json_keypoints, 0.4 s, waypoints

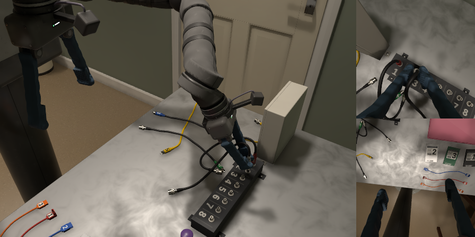R 400 -115 339, 0 0 -100, 16 -99 0, 124. L 676 148 82, 49 12 -87, 24 -97 0, 10. Camera 803 -422 660, -38 68 -62, 87 49 0
{"right": {"points": [399.7, -115.0, 458.7, 387.8, -43.9, 338.7, 411.5, -186.0, 338.7]}, "left": {"points": [618.1, 134.0, 185.9, 679.9, 133.9, 81.9, 672.7, 163.0, 81.9]}}

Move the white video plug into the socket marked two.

{"left": {"points": [620.4, 145.8, 179.6, 680.5, 151.8, 75.4, 675.3, 171.2, 75.4]}}
